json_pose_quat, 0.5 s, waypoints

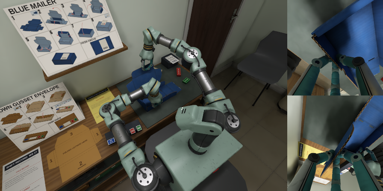R 631 -138 229, -1 23 -97, -100 3 2, 0, tips 0 -8 147, 6 5 145, -3 6 145. L 433 -103 55, 8 -17 -98, 100 4 8, 0, tips 0 11 146, 4 -2 146, -5 -2 146. Base. Camera -42 234 862, 57 -29 -77, -52 -85 -6
{"right": {"position": [0.631, -0.138, 0.229], "rotation": [0.077, -0.691, 0.714, 0.086], "gripper": 0.000, "thumb": [0.000, -0.008, 0.147], "index": [0.006, 0.005, 0.145], "middle": [-0.003, 0.006, 0.145]}, "left": {"position": [0.433, -0.103, 0.055], "rotation": [0.089, 0.693, 0.714, -0.034], "gripper": 0.000, "thumb": [0.000, 0.011, 0.146], "index": [0.004, -0.002, 0.146], "middle": [-0.005, -0.002, 0.146]}, "base": [0.000, 0.000, 0.000]}

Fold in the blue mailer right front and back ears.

{"right": {"position": [0.631, -0.131, 0.224], "rotation": [0.082, -0.693, 0.711, 0.083], "gripper": 0.039, "thumb": [0.001, 0.021, 0.126], "index": [-0.026, -0.015, 0.112], "middle": [0.028, -0.016, 0.112]}, "left": {"position": [0.426, -0.098, 0.048], "rotation": [0.088, 0.691, 0.717, -0.034], "gripper": 0.044, "thumb": [0.000, -0.020, 0.124], "index": [-0.032, 0.018, 0.108], "middle": [0.029, 0.017, 0.110]}}
